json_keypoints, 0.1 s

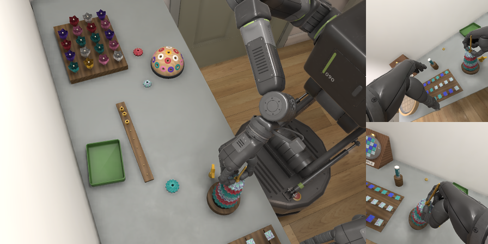R 574 64 171, 9 36 -93, 98 -20 2, 4, tips 18 33 106, 18 60 108, 6 44 68, -10 42 61, -22 40 55. L 534 277 293, -2 -8 -100, -98 20 0, 96, tips 15 12 123, 21 -106 124, 4 -106 125, -13 -107 122, -28 -104 102. Camera 901 168 978, -34 -34 -88, -82 56 9
{"right": {"points": [562.4, 21.3, 282.2, 561.8, 66.8, 170.5, 585.4, 62.0, 171.0], "thumb": [17.8, 32.6, 106.3], "index": [18.5, 59.7, 108.1], "middle": [6.4, 43.7, 68.5], "ring": [-9.9, 41.5, 60.6], "little": [-21.5, 40.2, 55.4]}, "left": {"points": [535.9, 287.2, 412.3, 477.1, 289.0, 292.7, 590.7, 265.4, 292.8], "thumb": [15.1, 12.0, 123.1], "index": [21.1, -105.6, 124.2], "middle": [4.0, -106.2, 125.3], "ring": [-12.5, -106.9, 121.5], "little": [-28.1, -104.4, 102.2]}}

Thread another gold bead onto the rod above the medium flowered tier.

{"right": {"points": [559.1, 0.9, 289.9, 557.4, 46.7, 178.2, 583.2, 41.5, 178.8], "thumb": [17.8, 30.6, 106.3], "index": [18.5, 61.7, 107.1], "middle": [6.3, 43.7, 68.9], "ring": [-9.9, 41.7, 60.3], "little": [-21.1, 39.9, 55.6]}, "left": {"points": [536.0, 287.2, 412.3, 477.3, 289.1, 292.6, 590.8, 265.5, 292.7]}}
